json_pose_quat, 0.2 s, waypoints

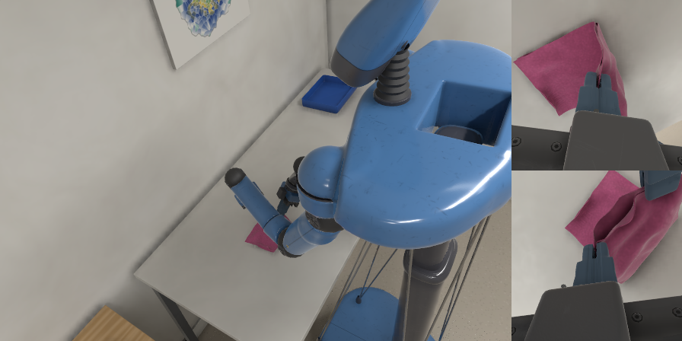R 429 -31 928, 28 47 -83, 78 -62 -9, 2. L 526 -23 930, -7 -28 -96, -49 -82 28, 3. Base. Camera -194 735 2086, 50 -54 -68, -82 -55 -16
{"right": {"position": [0.429, -0.031, 0.928], "rotation": [0.163, -0.869, -0.402, -0.239], "gripper": 0.002}, "left": {"position": [0.526, -0.023, 0.930], "rotation": [0.148, 0.955, -0.257, 0.001], "gripper": 0.003}, "base": [0.000, 0.000, 0.000]}

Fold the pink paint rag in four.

{"right": {"position": [0.430, -0.018, 0.920], "rotation": [0.162, -0.870, -0.398, -0.240], "gripper": 0.001}, "left": {"position": [0.526, -0.010, 0.923], "rotation": [0.147, 0.953, -0.264, -0.001], "gripper": 0.005}, "base": [0.000, 0.000, 0.001]}
